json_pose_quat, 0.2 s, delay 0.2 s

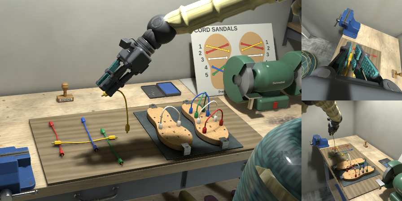R 753 -17 1106, 16 69 -70, 98 -22 1, 13. Camera -191 627 1652, 67 -58 -46, -62 -78 8
{"arm": {"position": [0.753, -0.017, 1.106], "rotation": [0.237, -0.719, -0.578, -0.303], "gripper": 0.013}}

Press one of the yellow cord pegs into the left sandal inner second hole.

{"arm": {"position": [0.733, -0.124, 1.116], "rotation": [0.184, -0.739, -0.607, -0.228], "gripper": 0.000}}
